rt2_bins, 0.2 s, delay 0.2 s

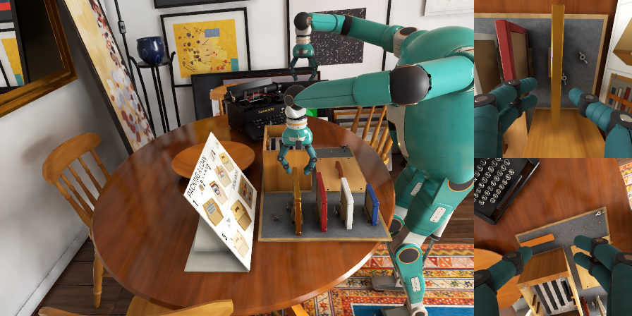R 439 -289 339, -1 -1 -100, -96 27 1, 50, tips 0 -34 145, 12 33 147, -12 33 147. L 506 287 194, 0 0 -100, 100 -6 0, 37, tips 0 28 145, 12 -26 147, -12 -26 147. Base. Camera 567 1273 736, 12 -89 -44, -99 -8 -9

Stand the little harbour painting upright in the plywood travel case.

0 128 128 128 128 128 128 154 128 128 128 128 128 128 128 128 128 128 128 127 128 128 128 179 128 128 128 128 128 128 128 128 128 128 128 128
